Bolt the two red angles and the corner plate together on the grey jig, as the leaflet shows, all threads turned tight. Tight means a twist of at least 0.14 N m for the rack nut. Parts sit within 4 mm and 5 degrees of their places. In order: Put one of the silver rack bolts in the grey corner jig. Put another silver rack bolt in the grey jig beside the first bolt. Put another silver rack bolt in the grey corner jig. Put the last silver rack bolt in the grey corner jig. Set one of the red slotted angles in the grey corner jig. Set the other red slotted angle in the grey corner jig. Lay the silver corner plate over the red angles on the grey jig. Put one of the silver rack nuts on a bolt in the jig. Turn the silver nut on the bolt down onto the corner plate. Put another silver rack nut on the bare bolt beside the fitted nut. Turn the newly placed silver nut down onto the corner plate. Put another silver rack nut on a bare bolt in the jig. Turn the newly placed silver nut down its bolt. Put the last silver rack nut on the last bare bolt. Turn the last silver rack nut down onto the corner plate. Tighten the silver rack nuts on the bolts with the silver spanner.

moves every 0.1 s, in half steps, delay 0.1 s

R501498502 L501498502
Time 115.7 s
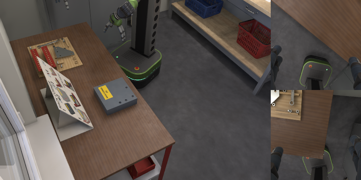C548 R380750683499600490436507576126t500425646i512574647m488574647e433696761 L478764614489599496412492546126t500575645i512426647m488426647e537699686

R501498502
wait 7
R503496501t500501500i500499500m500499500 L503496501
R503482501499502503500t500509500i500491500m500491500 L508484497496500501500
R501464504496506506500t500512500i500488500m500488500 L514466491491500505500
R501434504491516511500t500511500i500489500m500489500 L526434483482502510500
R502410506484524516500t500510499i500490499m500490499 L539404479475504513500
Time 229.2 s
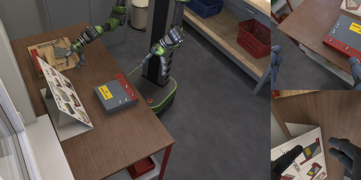C548 R415779550471582451580549534049t500466646i512533646m488533646e484759659 L538752517473577441416511553126t500575645i512426647m488426647e581764604

B516468500
B510480500
hold
hold
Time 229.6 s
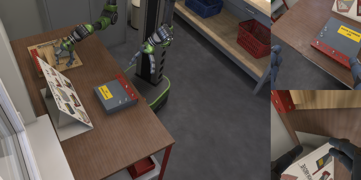C548 R399779554471582450580549534049t500466646i512533646m488533646e469759663 L522752520474577441416511552126t500575645i512426647m488426647e566764608

hold
hold
hold
hold
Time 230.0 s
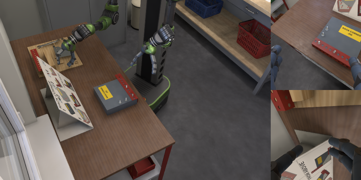C548 R401778553470582451580550534049t500466646i512533646m488533646e469759663 L524753520473577442416510552126t500575645i512426647m488426647e566764608

hold
hold
hold
hold
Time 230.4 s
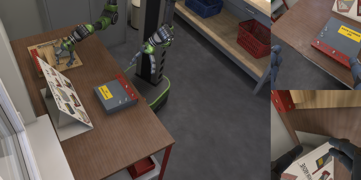C548 R400778553471582451580549534049t500466646i512533646m488533646e468759663 L523753520473577441416511553126t500575645i512426647m488426647e566764608

hold
hold
hold
hold
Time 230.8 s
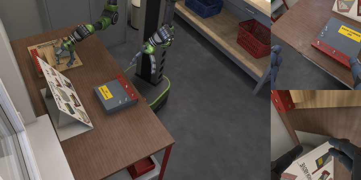C548 R400778553471582451580549534049t500466646i512533646m488533646e468759663 L523753520473577442416511553126t500575645i512426647m488426647e566764608

R490492508502500499500
R475486514505500496500
R444482527512500492500
R416486538519500487500
R392488548527500485500
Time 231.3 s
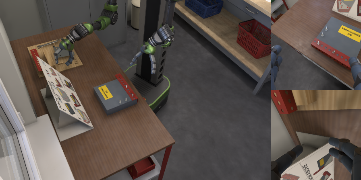C548 R398777554471583452580548535049t500466646i512533646m488533646e467759662 L524753520473577441416511553126t500575645i512426647m488426647e566764608

R379492555534502480500
R373494557537502479500
R373494557539502479500
R377496555541500476500
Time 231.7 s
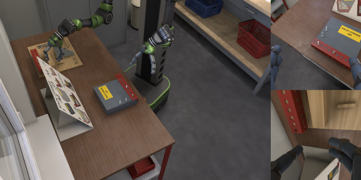C548 R380776562479592466585534541049t500466646i512533646m488533646e456754656 L523753520473577441416511553126t500575645i512426647m488426647e566764608

R379496555540500474500
R383502553540500474500
R390508549536500475500
R413518542528500482500
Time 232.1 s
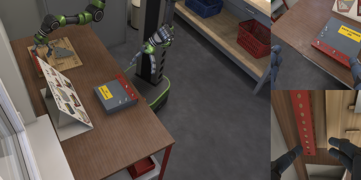C548 R362777570492599487588514546049t500466646i512533646m488533646e440742647 L523753520473577441416511553126t500575645i512426647m488426647e566764608

R440524528519500487500
R468520519
hold
hold
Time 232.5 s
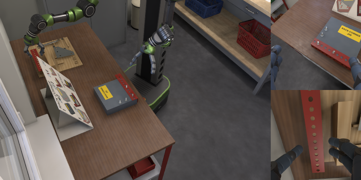C548 R351780575500600499588500547049t500466646i512533646m488533646e430731643 L523753520473577441416511553126t500575645i512426647m488426647e566764608

R501500502
hold
hold
R503510501
R503522501
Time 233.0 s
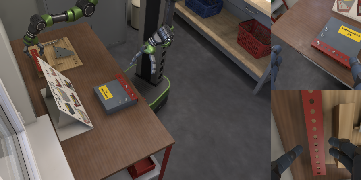C548 R350781576501600500588499547049t500466646i512533646m488533646e429731643 L523753520473577441416511553126t500575645i512426647m488426647e566764608

R503536501
R502544499502502499500
R502542499
R502536499
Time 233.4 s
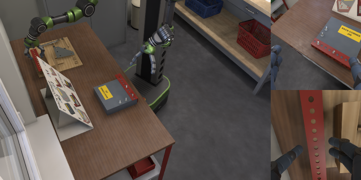C548 R350786576501600501589499546049t500466646i512533646m488533646e429731643 L523753520473577441416511553126t500575645i512426647m488426647e566764608

R503526501500500500500
R501516504
R501508504
hold
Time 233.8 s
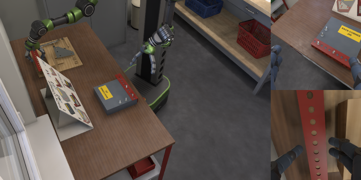C548 R350790575501600501589499546049t500466646i512533646m488533646e429730642 L523753520473577441416511553126t500575645i512426647m488426647e566764608

hold
hold
R503498501
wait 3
R503498501
hold
R504498501
hold
hold
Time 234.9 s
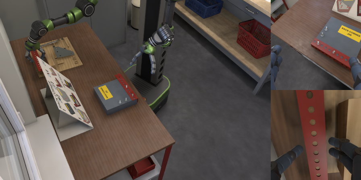C548 R350791575501600501589499546049t500466646i512533646m488533646e429730642 L523753520473577441416511553126t500575645i512426647m488426647e566764608

hold
Rt500504500i500496500m500496500
R501498502t500505500i500495500m500495500
Rt500505500
Rt500505500i500495500m500495500
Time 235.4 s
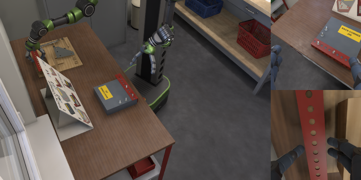C548 R350791575501600501589499546043t500469646i512529646m488529646e429730642 L523753520473577441416511553126t500575645i512426647m488426647e566764608

Rt500505500i500495500m500495500
Rt500505500i500495500
Rt500504499i500498500m500498500
Rt500511496i500493498m500492498
Rt500518493i500487496m500487496
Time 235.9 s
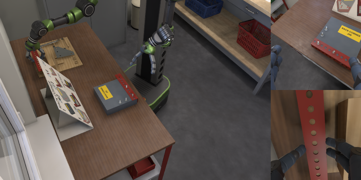C548 R350791575501600501589499546036t500473646i512527647m488527647e429730642 L523753520473577441416511553126t500575645i512426647m488426647e566764608

Rt500519493i500485495m500485495
Ri500484495m500484495
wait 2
R503494501
R503490501
R503484503
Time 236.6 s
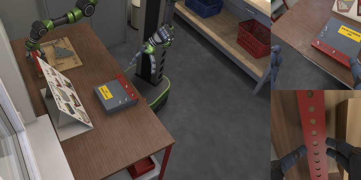C548 R350791575501600501589499546034t500475644i512526646m488526646e429730642 L523753520473577441416511553126t500575645i512426647m488426647e566764608

R503476503
R506466504
R506460504
R506452504
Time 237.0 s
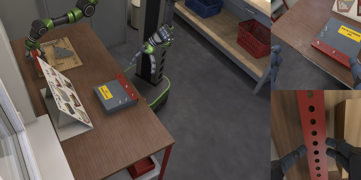C548 R351789576501600501589499546034t500475644i512526646m488526646e429731642 L523753520473577441416511553126t500575645i512426647m488426647e566764608

R505450503
R505456503
R503466503
R503478501
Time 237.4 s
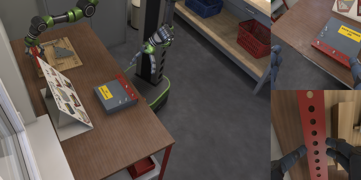C548 R351782576501600501589499546034t500475644i512526646m488526646e430731643 L523753520473577441416511553126t500575645i512426647m488426647e566764608

hold
hold
hold
hold
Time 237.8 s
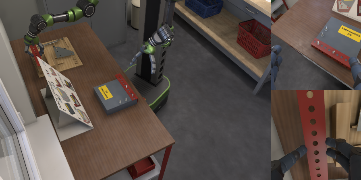C548 R351780576501600501589499546034t500475644i512526646m488526646e430731642 L523753520473577441416511553126t500575645i512426647m488426647e566764608

R503482503498502501500
R503464503495508504500
R506444504489516510500
R510428505484524514500
R515422506478532518500
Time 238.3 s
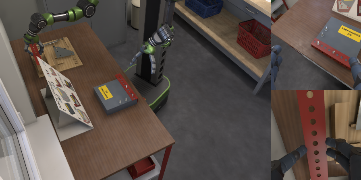C548 R351777576499600499590501543034t500475644i512526646m488526646e431732643 L523753520473577441416511553126t500575645i512426647m488426647e566764608

R521424508474536517500
R532432506472538518500
R540442508471538516500
R551460508471538514500
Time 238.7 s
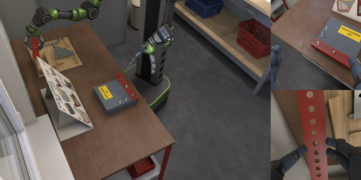C548 R353766576489599487595514526034t500475644i512526646m488526646e436738646 L523753520473577441416511553126t500575645i512426647m488426647e566764608

R560476510470538512500
R566488510470538512500
R569494511470538510500
R571496512469536508500
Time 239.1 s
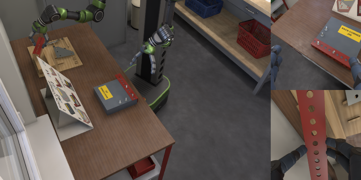C548 R361761577478594475597523504034t500475644i512526646m488526646e444746650 L523753520473577441416511553126t500575645i512426647m488426647e566764608

R574498513466536507500
R580498512466534507500
R582500513466532505500
R573502512472526503500t500517495i500483495m500483495
